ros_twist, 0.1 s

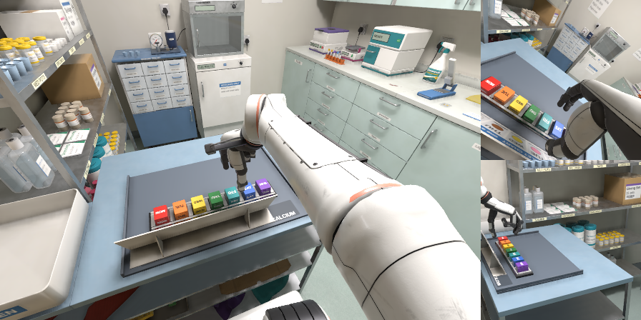R 473 -22 183, 0 0 -100, 100 1 0, 85, tips 21 13 177, 34 119 178, 9 119 178, -14 57 94, -31 55 85. Base. Camera 20 127 632, 72 -27 -64, -34 -94 0

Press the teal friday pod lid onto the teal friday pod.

finished: true
